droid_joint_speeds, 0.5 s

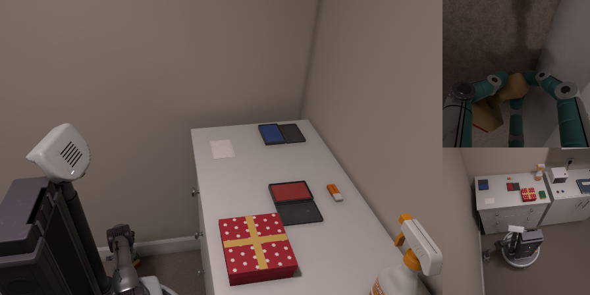R joints -102 88 63 13 28, -40 484 56, -5 26 -96, 28 93 23, 20, tips 0 -17 123, 14 8 123, -15 9 123. Torso joints 30. Camera 251 -542 1456, 12 80 -59, 99 -15 0

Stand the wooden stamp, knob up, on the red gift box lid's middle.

[0.00, -0.38, 0.69, -0.57, 0.12, 0.96, 0.000, 0.000, 0.000, 0.000, 0.000, 0.000, 0.000, 0.000, 0.000, 0.000]
